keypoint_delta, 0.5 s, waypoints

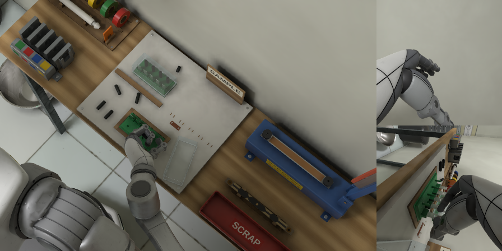R -71 1621 509, 55 53 64, -76 0 64, 3, tips 17 36 122, 18 66 124, 7 46 78, -11 43 71. L -308 966 661, 96 28 -7, -17 33 -93, 104, tips 9 10 133, 25 -112 135, 7 -113 135, -11 -113 131. Camera 1665, 1 95 32, 100 -1 0

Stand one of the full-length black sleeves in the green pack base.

R491482500500503497494503502t500497500i500502499m500501501r500500500 L500500500500500500500500500
